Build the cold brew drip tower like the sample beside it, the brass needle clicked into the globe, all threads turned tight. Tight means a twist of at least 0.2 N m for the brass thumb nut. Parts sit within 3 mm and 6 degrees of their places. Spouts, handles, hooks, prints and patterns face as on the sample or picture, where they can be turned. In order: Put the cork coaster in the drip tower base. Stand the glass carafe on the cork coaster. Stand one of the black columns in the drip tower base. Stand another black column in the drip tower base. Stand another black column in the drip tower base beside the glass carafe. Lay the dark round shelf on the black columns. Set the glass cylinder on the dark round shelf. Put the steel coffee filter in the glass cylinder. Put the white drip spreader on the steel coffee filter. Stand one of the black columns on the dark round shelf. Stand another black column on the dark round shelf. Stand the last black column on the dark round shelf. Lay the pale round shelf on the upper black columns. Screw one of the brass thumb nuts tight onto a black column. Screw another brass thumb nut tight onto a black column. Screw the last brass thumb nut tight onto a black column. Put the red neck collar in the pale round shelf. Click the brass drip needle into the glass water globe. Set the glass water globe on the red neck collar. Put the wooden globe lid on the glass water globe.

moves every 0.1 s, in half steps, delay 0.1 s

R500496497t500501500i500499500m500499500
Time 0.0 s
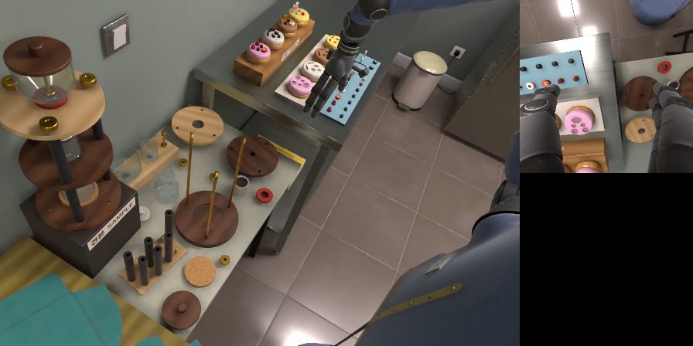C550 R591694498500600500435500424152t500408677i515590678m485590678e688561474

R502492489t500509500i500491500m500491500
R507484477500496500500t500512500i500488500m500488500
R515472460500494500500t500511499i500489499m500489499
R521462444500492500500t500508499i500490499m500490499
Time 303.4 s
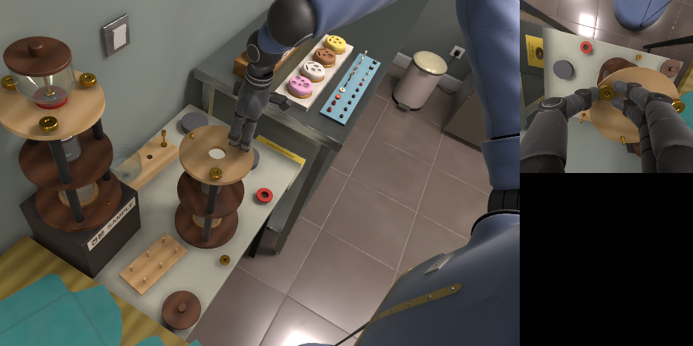C550 R523677427499600500463500407020t500477677i515520678m485519678e621559467

hold
hold
R501498496500500500500
R501496496500506500500t500512496i500493498m500492498
R501496496500522500500t500522491i500485495m500484494
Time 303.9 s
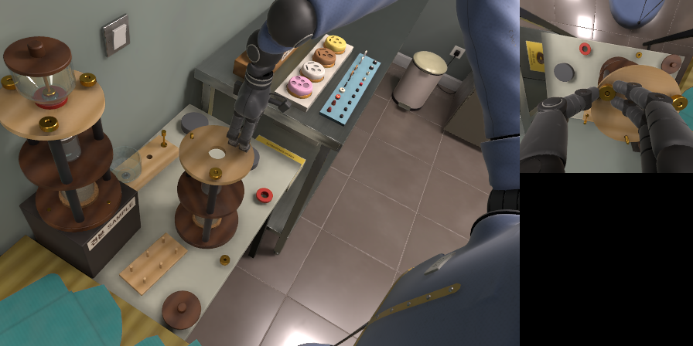C550 R523677427499600501459500409020t500477677i515520678m485519678e621559467

R501498496500538500500t500532484i500477491m500476490
R501498496500544500500t500532483i500477490m500477489
R501496496500546500500t500532484i500477490m500477490e499510507
R501496496500548500500
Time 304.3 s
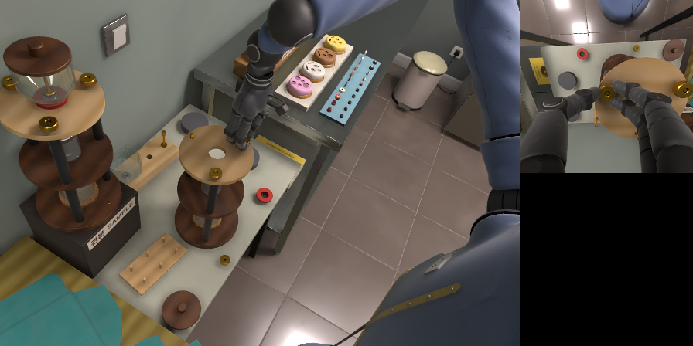C550 R523677427499600500438500421016t500479676i515519678m485516677e621561468

R500496494500544500500i500476490
R500496494500526500500
hold
hold
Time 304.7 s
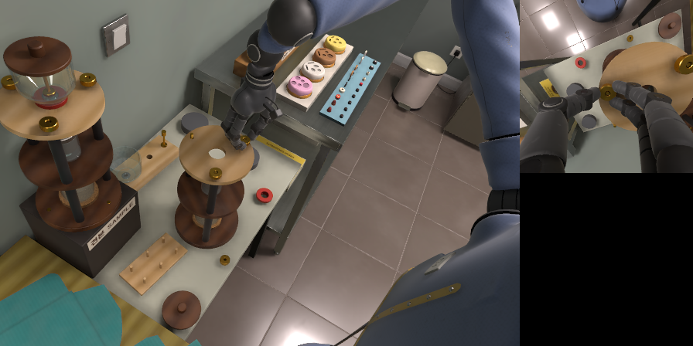C550 R523677427499600500418500442016t500479676i515519678m485516677e621563470

R500496494501504499500
R500496494501508499500
R500496494500516500500
R500496497500524500500e503504506
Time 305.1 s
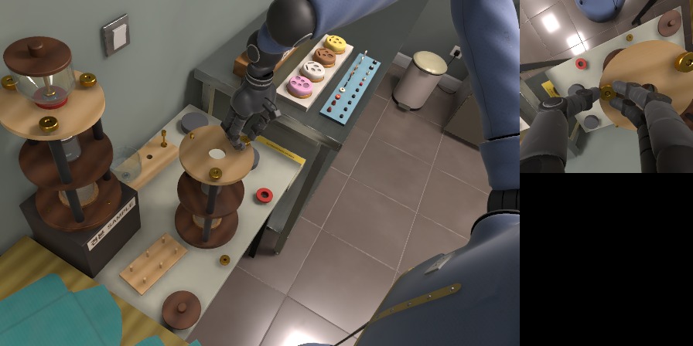C550 R523677427500600501416500445016t500479676i515519678m485516677e620563469

R500496497501518501500
hold
R500496497500502500500
hold
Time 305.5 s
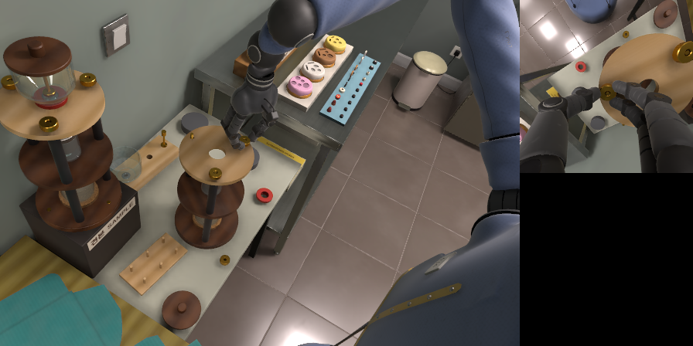C550 R524677427499600501411500455016t500479676i515519678m485516677e620563470

hold
hold
R498496496500506500500
R500496497500518500500
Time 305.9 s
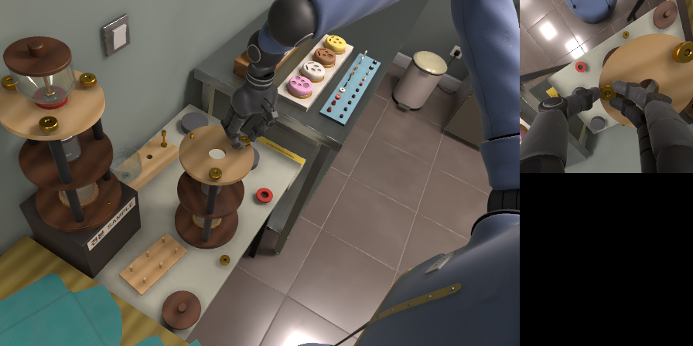C550 R524677427499600500411500455016t500479676i515519678m485516677e621563470

R500496497501526499500
R498496496501520499500
R498496496
hold
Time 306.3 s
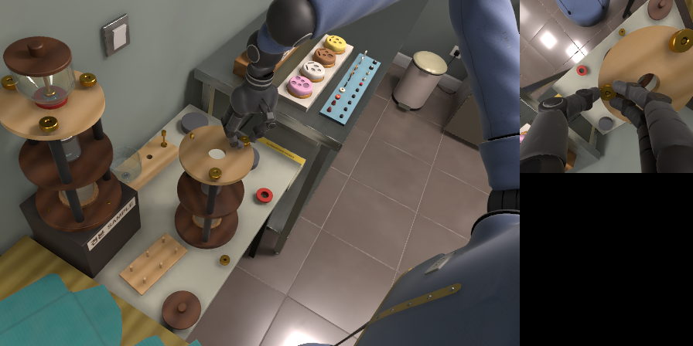C550 R524677427500600501405500468016t500479676i515519678m485516677e620564470

hold
Rt500517494i500488496m500489496
Rt500499500i500499500m500499500
R500494497t500499500i500501500m500501500
Rt500498500i500503500m500502500
Rt500498499i500503499m500503499
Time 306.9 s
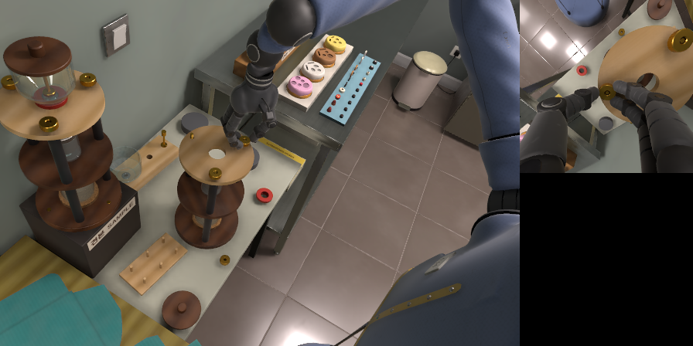C550 R523677427500600501405500468020t500476677i515521678m485518678e620564470

Rt500493500i500508500m500510500
Rt500492500i500509500m500512500
Rt500495500i500507500m500508501
Ri500502500
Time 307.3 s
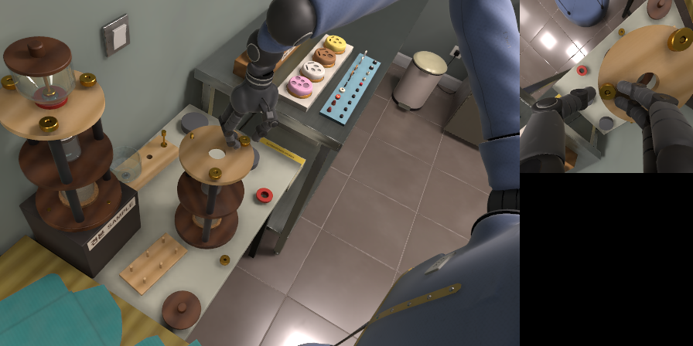C550 R523676427500600501405500468036t500469677i515529678m485528678e620564470

hold
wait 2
R501480496e509476487
R501460496e517450472
R509440490e527448473
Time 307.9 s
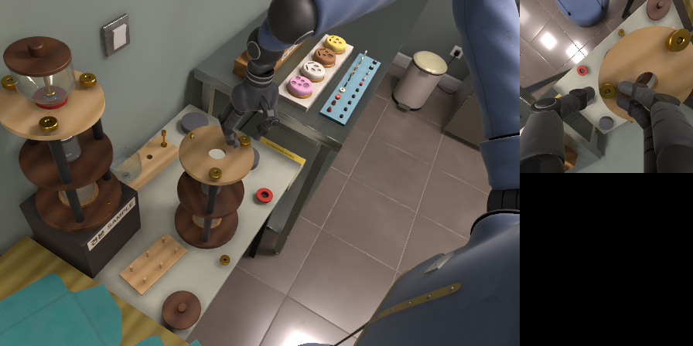C550 R524674427500600501405500468038t500469676i515530678m485529678e621562469

R523432480e533462484
R549458463e541480499
R569492447501502501500e540496509
R573520434e528508514
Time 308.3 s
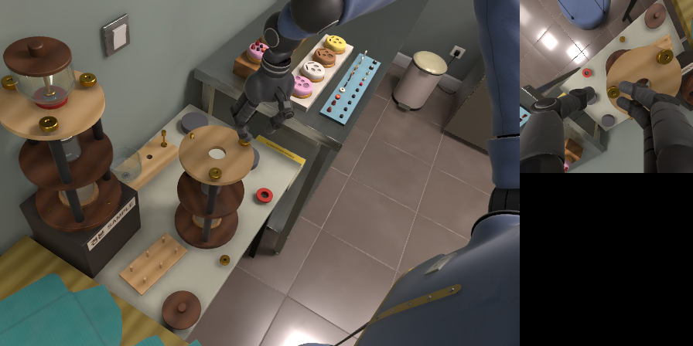C550 R531664421499600501405500468038t500469676i515530678m485529678e628552464

R564538432e508514515
R549554434499502499500e488522513
R537566439e470542521
R524576444e453556522
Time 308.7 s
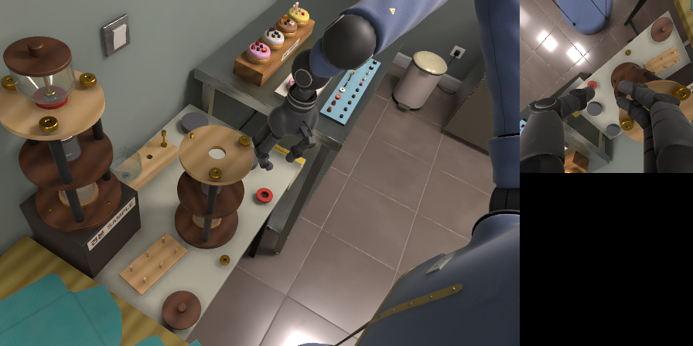C550 R544674407499600502405499470038t500469676i515530678m485529678e630554467

R516582447
R505588450500502500500
R493590454500504500500e421552498
R481592458500504500500e418554493
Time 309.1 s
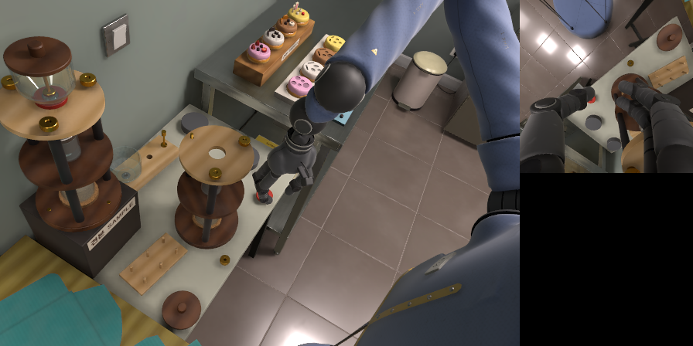C550 R546696395499600502404500471038t500469676i515530678m485529678e612567468

R473590465501506501500e416560489
R466590469503506503500e417564487
R460588472503506503500e419566486
R455586475503508503500e423568484
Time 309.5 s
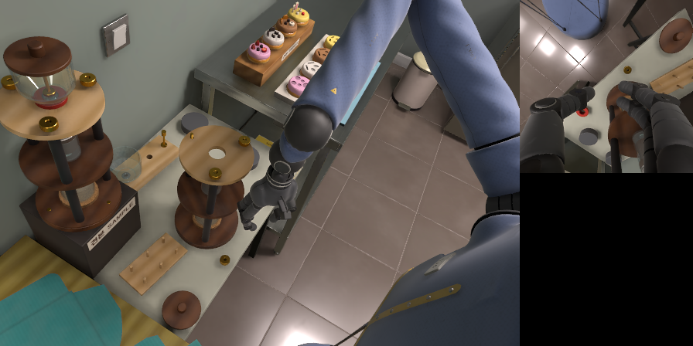C550 R538717388499600504403500476038t500469676i515530678m485529678e591580464

R452586478503508503500e427568480
R449586481503508503500e432568477
R448584483503508503500e436566475
R458580487503506503500
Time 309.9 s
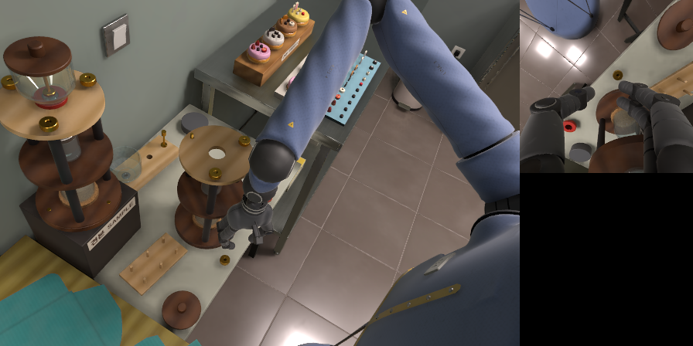C550 R529734385499600506402500481038t500469676i515530678m485529678e578591460

R471576490503504503500
R484562494
R493542496501502501500
R499520499
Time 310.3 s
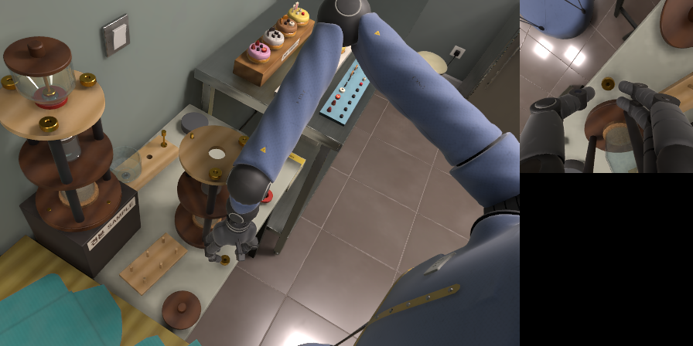C550 R523750383499600507401500484038t500469676i515530678m485529678e568605456

hold
hold
hold
R500514497500500503500e499510501
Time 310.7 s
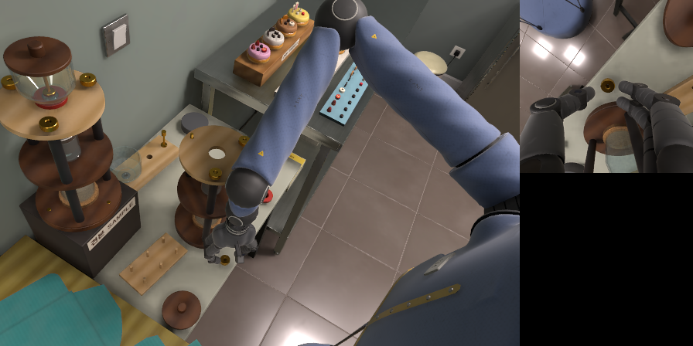C550 R523752383499600508401500485038t500469676i515530678m485529678e567607456

R500530497
R500534497
R500530497
R500516497
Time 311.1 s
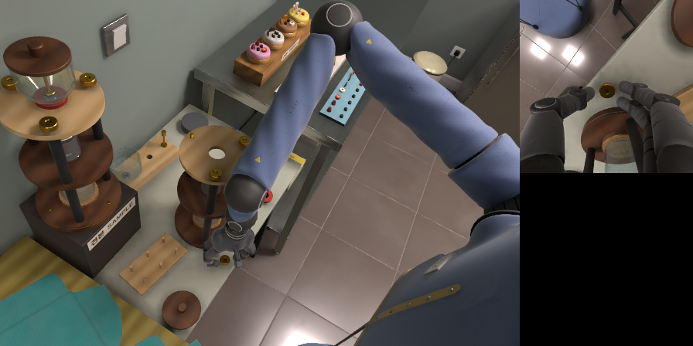C550 R522758383498600508401499485038t500469676i515530678m485529678e566611456

hold
hold
hold
Rt500504500i500496500m500495500
Ri500495500
